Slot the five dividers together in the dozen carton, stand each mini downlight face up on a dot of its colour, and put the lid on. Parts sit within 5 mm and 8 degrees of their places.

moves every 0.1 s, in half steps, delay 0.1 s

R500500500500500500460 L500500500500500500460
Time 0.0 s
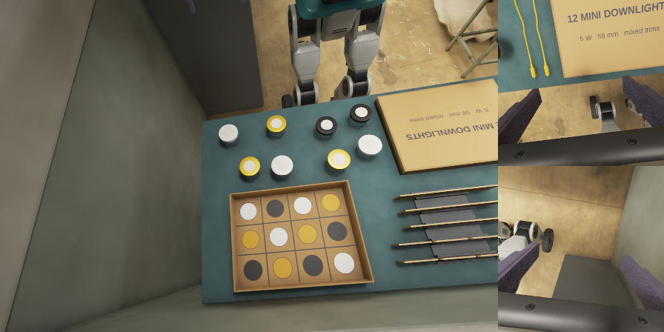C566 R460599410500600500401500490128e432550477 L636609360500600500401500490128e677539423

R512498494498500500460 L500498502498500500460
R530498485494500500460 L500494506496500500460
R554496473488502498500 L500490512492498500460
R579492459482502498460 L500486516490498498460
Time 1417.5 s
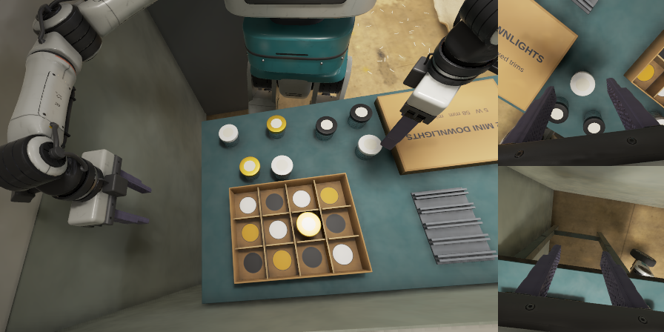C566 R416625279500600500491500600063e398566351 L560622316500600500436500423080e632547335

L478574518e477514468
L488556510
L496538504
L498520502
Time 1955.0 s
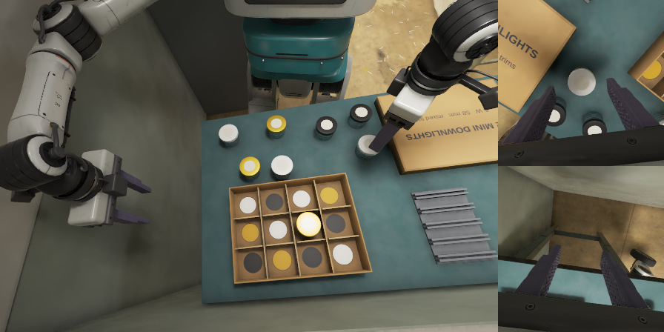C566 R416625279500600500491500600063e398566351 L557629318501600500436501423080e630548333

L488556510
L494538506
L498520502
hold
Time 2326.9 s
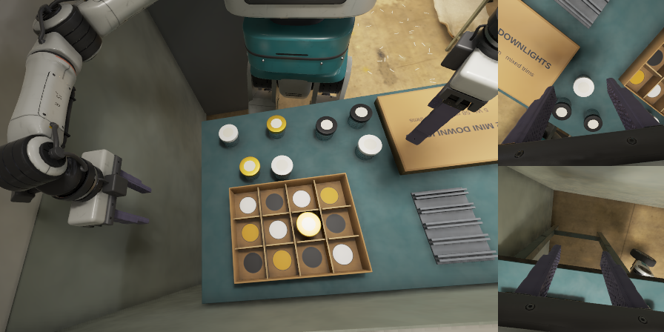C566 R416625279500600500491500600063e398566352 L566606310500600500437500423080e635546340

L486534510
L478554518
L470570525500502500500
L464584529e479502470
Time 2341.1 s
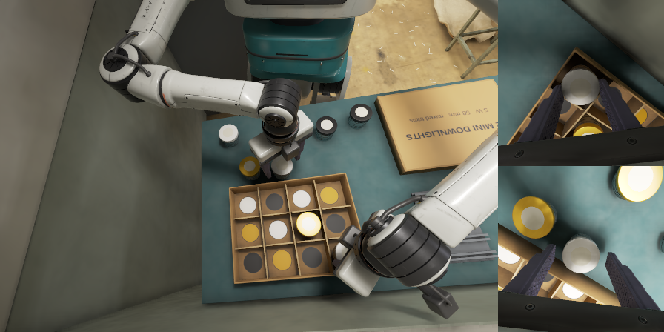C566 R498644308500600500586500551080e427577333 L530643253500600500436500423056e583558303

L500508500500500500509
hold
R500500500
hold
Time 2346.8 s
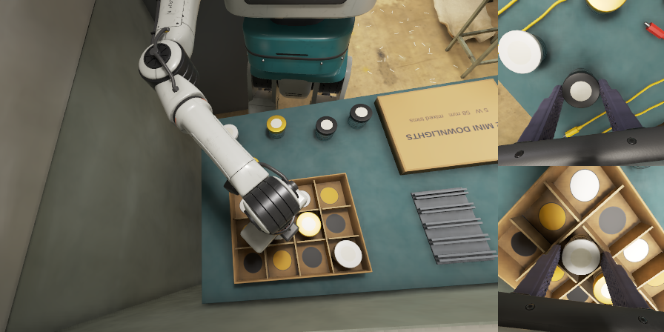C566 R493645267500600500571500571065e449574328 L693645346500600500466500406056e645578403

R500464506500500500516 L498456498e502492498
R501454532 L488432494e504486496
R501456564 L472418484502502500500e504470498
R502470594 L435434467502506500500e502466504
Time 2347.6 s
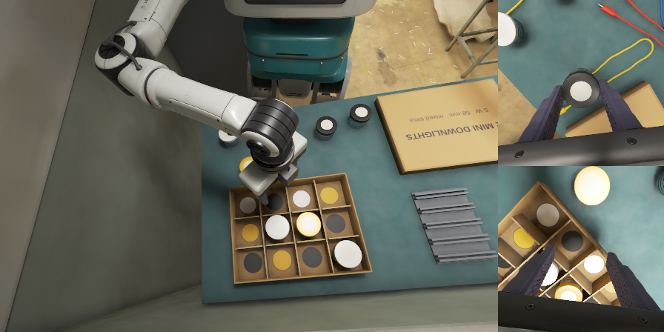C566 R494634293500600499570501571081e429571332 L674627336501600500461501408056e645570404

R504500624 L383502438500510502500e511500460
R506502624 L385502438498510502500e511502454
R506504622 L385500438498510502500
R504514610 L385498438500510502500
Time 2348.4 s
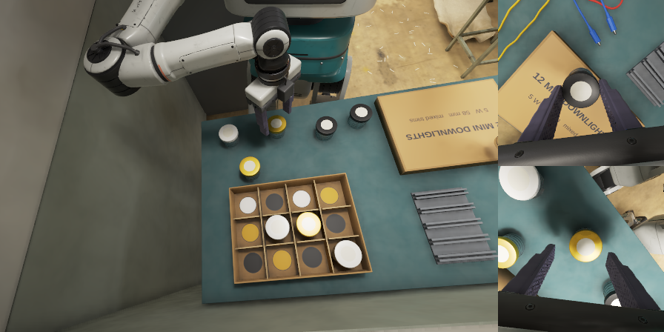C566 R496638339500600499570500571081e421575336 L624627309501600500448501415056e649568379

R500506504 L387500438500508502500
L387500440500510500500
L387500440498510500500
Re498500500 L385500440498510502500e448490391
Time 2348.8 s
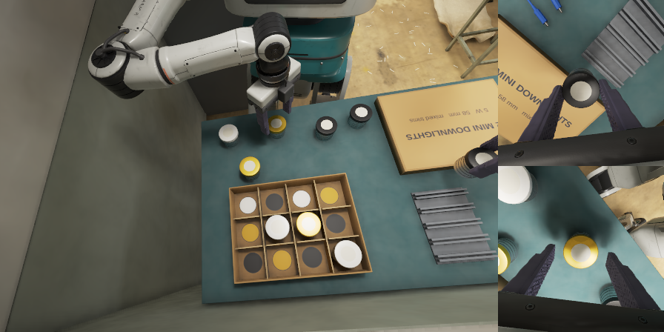C566 R496641341500600500570500571081e421577336 L598627296501600501442501419056e645567354

L385500440498510502500e438486395
L387498438498510500500e428490399
L387500440500510500500e420492407
L387500440498510502500e413494416
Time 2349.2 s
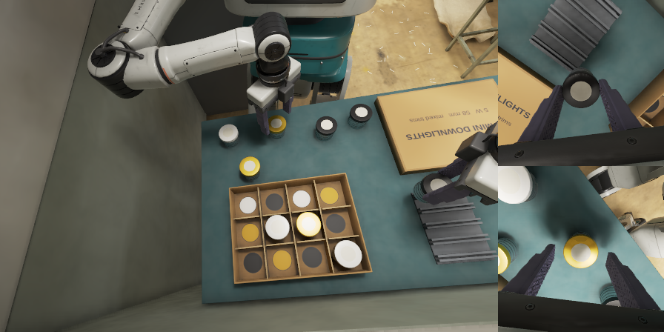C566 R496641341500600500570500571081e421577336 L573627282501600501436501423056e631565330

R500500500 L385498438498510502500e407494426
L385500440498510502500
L387500438498510500500
L387500438498510500500
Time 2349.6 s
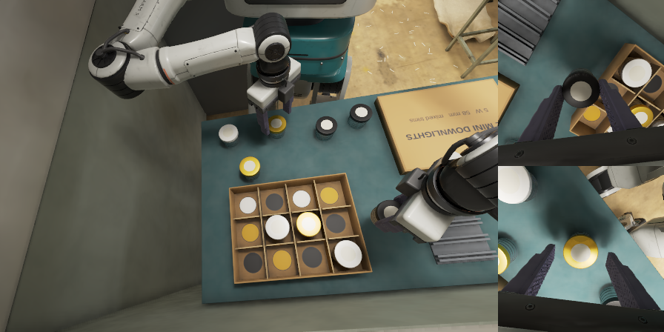C566 R496641341500600500570500571081e421577336 L548627269500600501431501428056e609564312

L389500440498510500500
L397500444498510502500
L409498450498508502500
L431498461498506500500
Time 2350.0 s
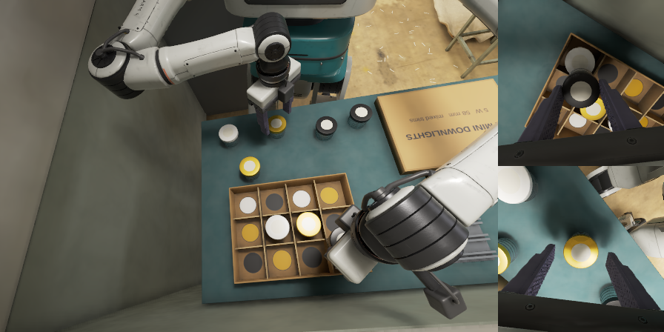C566 R496641341500600500570500571081e421577336 L524627256501600501426501433056e582563303

L456498473496504500500
L480500484
hold
hold
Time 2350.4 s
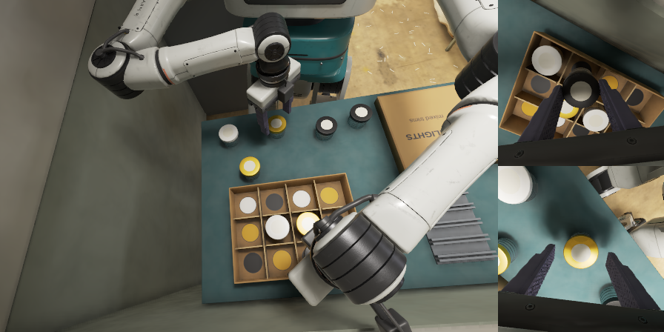C566 R496641341500600500570500571081e421577336 L513627250501600500424500435056e567563302

hold
R500504500 L500516502
R500508500 L500534502
R498512500 L502550502
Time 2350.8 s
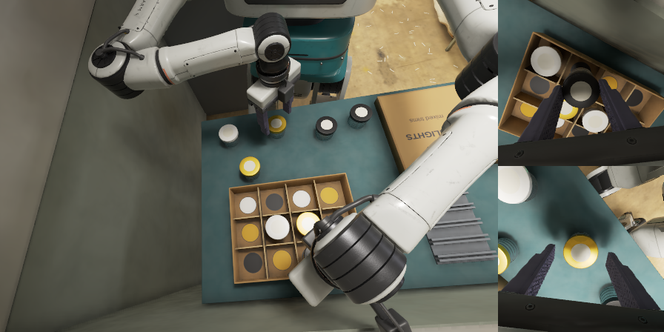C566 R496641341500600500570500571081e421577336 L513628250500600500424500435056e567564302

R498512500 L502558500
R500512500 L500554500
R500510500 L498540500
R500510500 L500526500
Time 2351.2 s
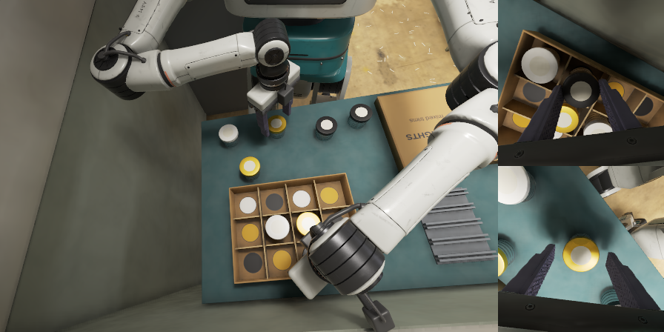C566 R495644341500600500570500571081e421579336 L513640251500600500424500435056e568570302

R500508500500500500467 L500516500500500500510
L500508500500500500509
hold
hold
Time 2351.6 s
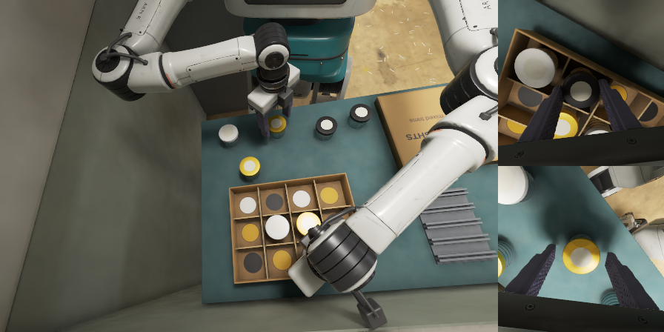C566 R495645341500600500570500571068e421579336 L513644250500600500424500435057e567572302

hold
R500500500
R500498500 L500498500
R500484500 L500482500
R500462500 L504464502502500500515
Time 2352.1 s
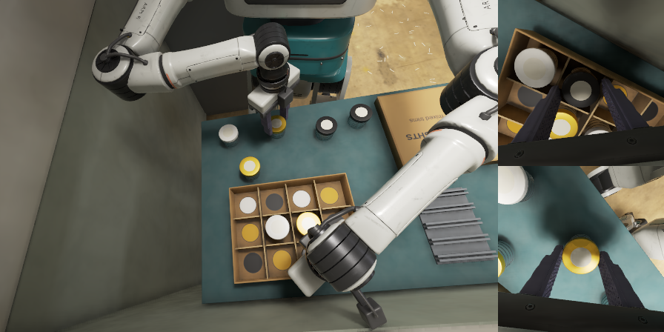C566 R495645341500600500570500571056e421579336 L513644251500600500424500435065e567572302

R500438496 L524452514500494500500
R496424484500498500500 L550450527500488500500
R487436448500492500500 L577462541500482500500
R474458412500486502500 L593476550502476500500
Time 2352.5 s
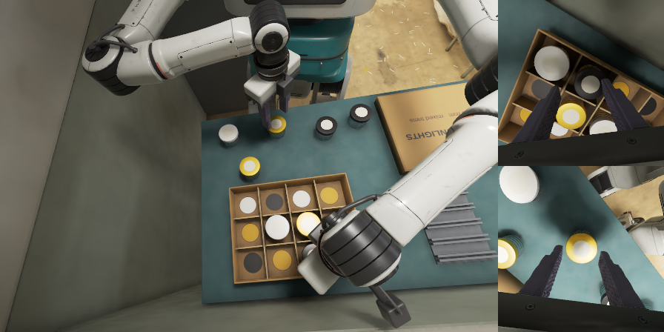C566 R495633339500600500570500572052e420573336 L518635253500600500427500432065e576567302

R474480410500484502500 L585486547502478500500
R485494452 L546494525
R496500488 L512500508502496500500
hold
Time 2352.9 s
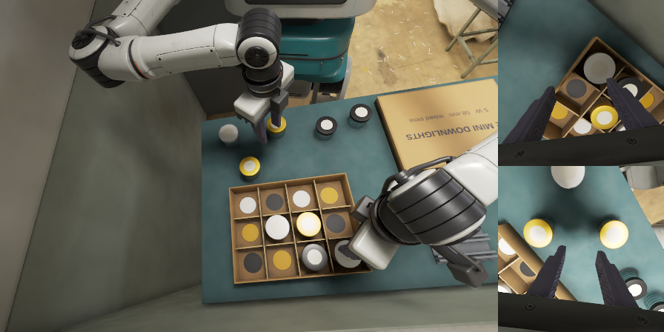C566 R491627324499600501563500578048e418569337 L534631262500600499437499423080e596566306

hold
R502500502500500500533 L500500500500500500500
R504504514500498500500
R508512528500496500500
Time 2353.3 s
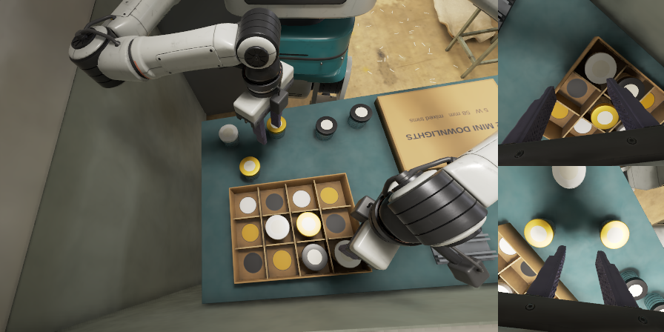C566 R491627324499600500563500578048e418569337 L534631262500600500437500422080e595566306

R513522546500494500500
R517530558500492500500
R517540558500494500500
R515544550500494498500
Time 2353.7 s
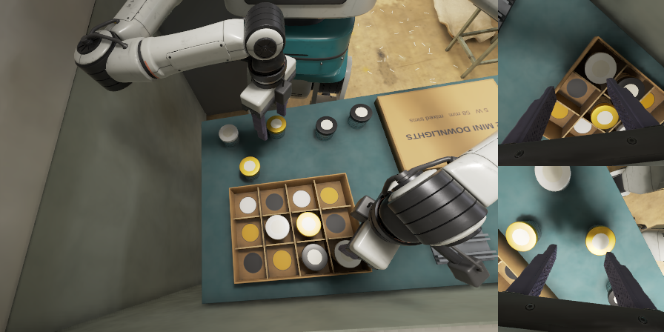C566 R493631333499600500559501581081e419572336 L534631262500600500437500422080e595566306

R509540530
R502532514
R502518506
hold
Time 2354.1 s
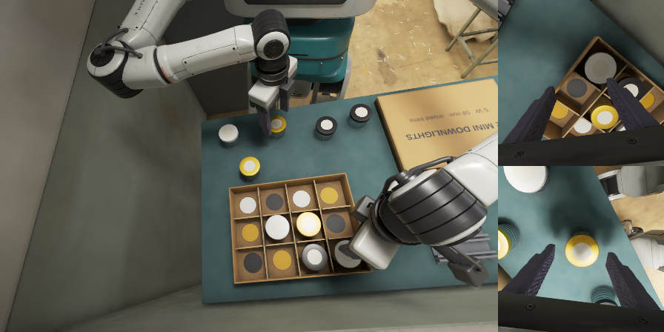C566 R496640340500600500557500582081e421577336 L534631262500600500437500422080e595566306

hold
hold
R498508498
R498518498
R500522500
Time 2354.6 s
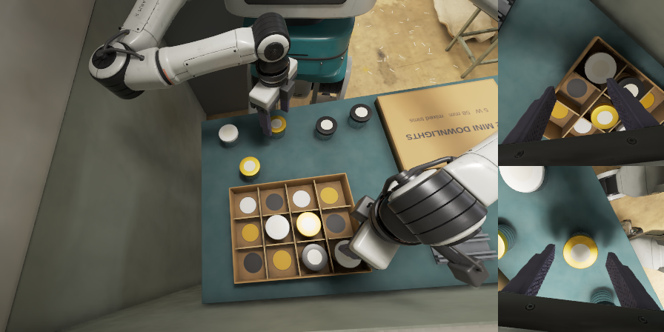C566 R496641340500600500557500582081e420578336 L534631262500600500437500422080e595566306

R500518500500498500467
R500510500
R500504500
hold
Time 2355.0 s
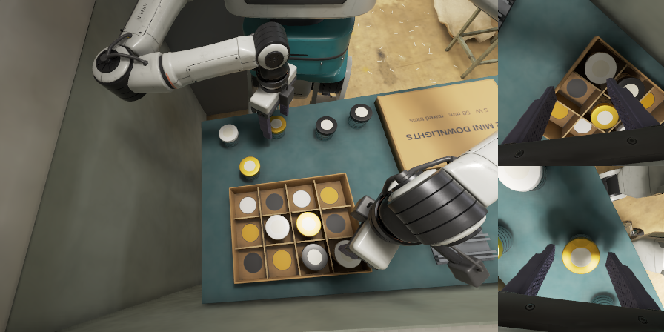C566 R495645340500600500556500583081e420580337 L534631262500600500437500422080e595566306

hold
hold
R500496500 L502500502
R500478500 L512498506500498500500
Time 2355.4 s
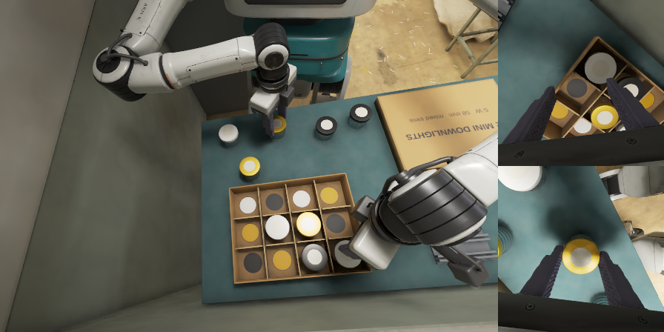C566 R496645340500600500556500583056e420580337 L534631262500600500437500422080e595566306

R500456498 L524496512500494500500
R496432486 L538494521500490500500
R489418466500498502500 L553494529500486500500
R481436428500492502500 L567494537500484500500
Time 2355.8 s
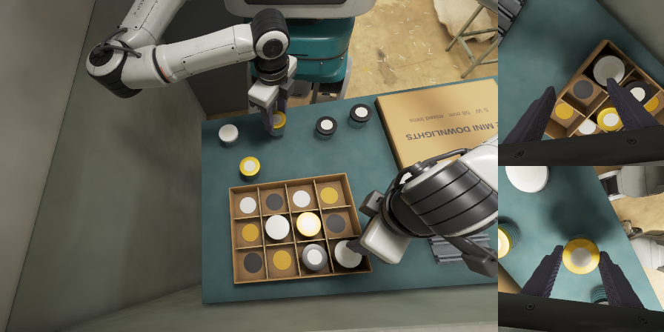C566 R495636339500600500556500583056e420575336 L539631265500600500440500420080e601565308

R472464392500488500500 L577492541502482500500
R464486377500488500500 L581490543502480500500
R464496375500488500500 L583490547502478500500
R464502373498488500500 L585490547502478500500
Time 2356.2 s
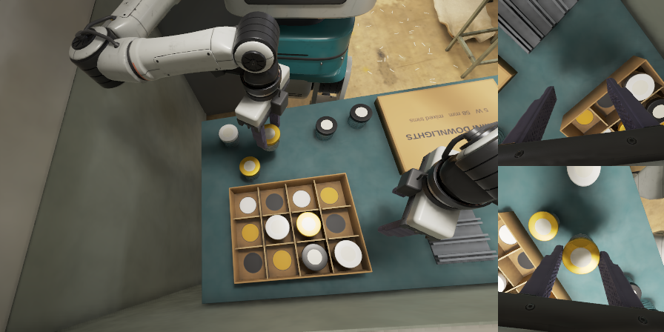C566 R489627319500600501550499586056e417570337 L555629273500600499452499412080e617565317

R464504371496488500500 L585490547502480500500
R464502373496488500500 L581490545502480500500
R466502375498488502500 L577490543500480498500
R468502381496488502500 L569492537500484498500
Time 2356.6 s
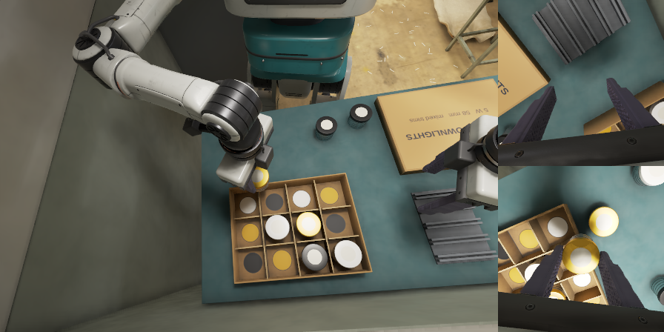C566 R482627291501600501542499591056e422569335 L573627284499600500467499406080e632566331

R470502395496488500500 L557494531502488500500
R477502420496492500500 L540496523502490500500
R485502446496494502500 L526498516502492500500
R494502472 L512498506
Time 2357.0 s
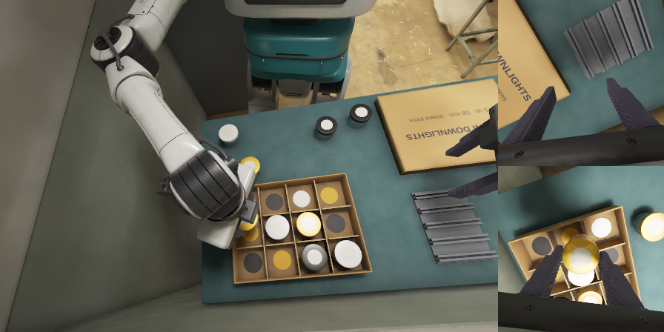C566 R475627269501600501535498594056e433567331 L586625291500600499477499403080e640566343

L504500502
R500500498 L500500500
hold
R500500500
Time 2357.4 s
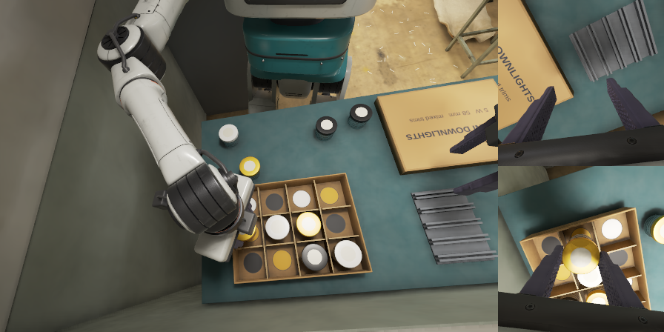C566 R474627265500600500534500594056e436566330 L588625292500600500479500402080e641566344

R500504500
R500516500
R502532500502502500500
R502550502
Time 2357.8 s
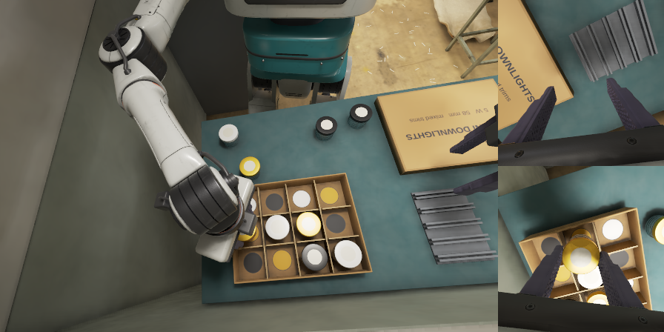C566 R474630265500600500534500594056e436567330 L588625292500600500479500402080e641566344

R502560500
R500554500498500500500
R500540500
R500526500
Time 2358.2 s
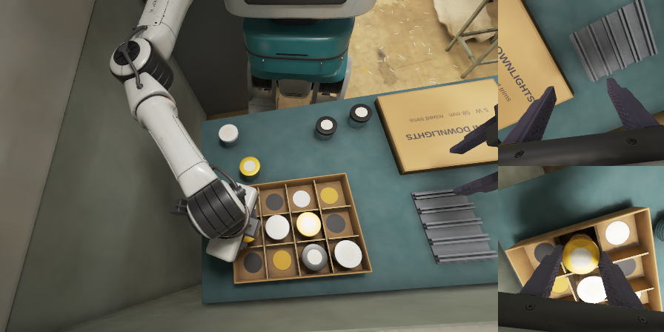C566 R475641266500600500534500594056e437573330 L588625292500600500479500402080e641566344

R500516500500500500510
R500508500500500500509
hold
hold
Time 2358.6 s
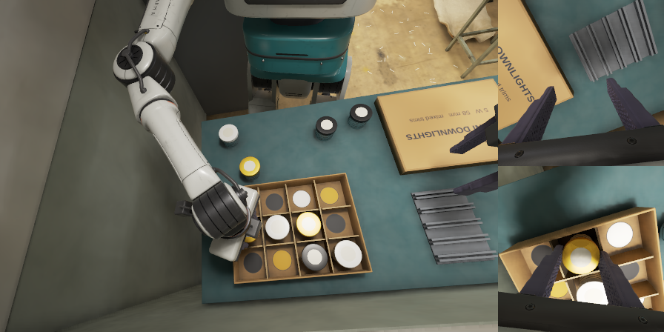C566 R475644266500600500534500594056e437575330 L588625292500600500479500402080e641566344

hold
hold
R500498500
R500484500
R500466500500500500515
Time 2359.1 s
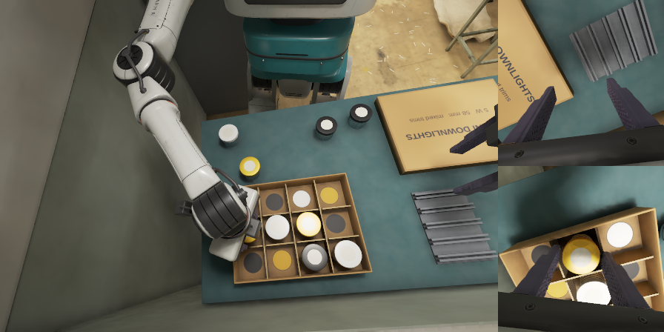C566 R475644266500600500534500594065e436575330 L588625292500600500479500402080e641566344

R500448500
R500440500
R500446500
R500462500
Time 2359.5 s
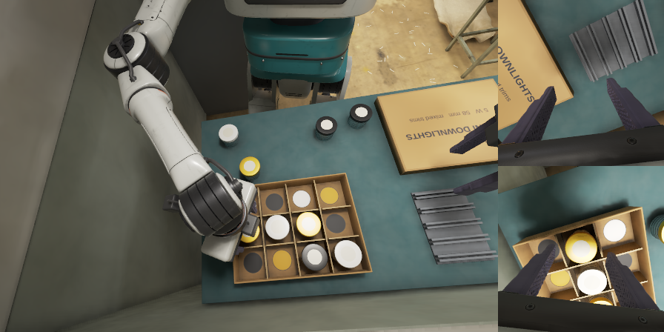C566 R475633265500600500534500594080e436570330 L588625292500600500479500402080e641566344

R500480500
R500494500
hold
hold
hold
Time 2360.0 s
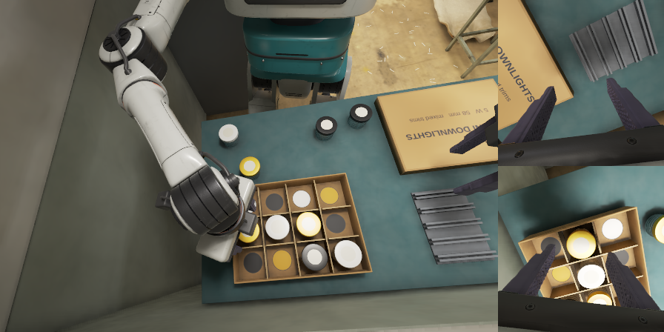C566 R475629265500600500534500594080e436567330 L588625292500600500479500402080e641566344

hold
B498500494
B496500485
B493500474
L498500500 B489500464
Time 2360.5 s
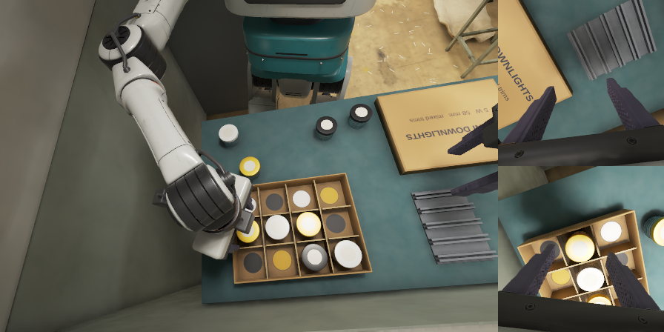C566 R472629267500600500536500593080e435567332 L586625291500600500477500403080e640566343

R498500502 B486501454
L498498500 B484501445
B483501438
R498500500 B481501432
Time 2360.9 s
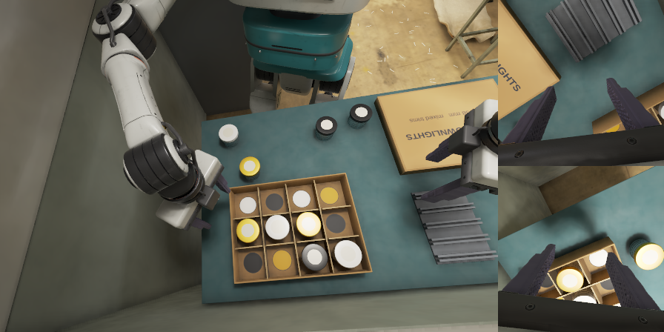C566 R455629280500600500548500587080e427567349 L571625288500600500464500407080e631566332

B479501428
L500500500 B478501424
B478502422
B478502422
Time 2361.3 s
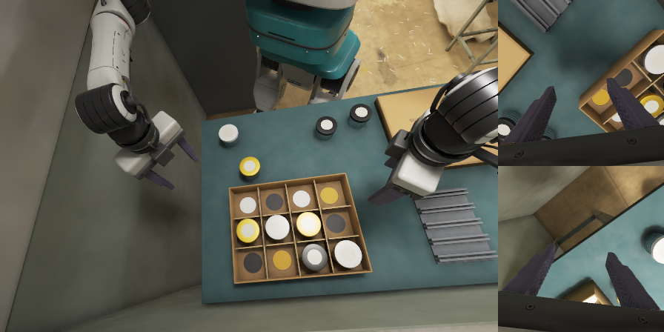C566 R432629305500600500566500575080e420567379 L547625287500600500444500417080e615566316

L500500500 B478502424
B479501426
B480501430
B482501436
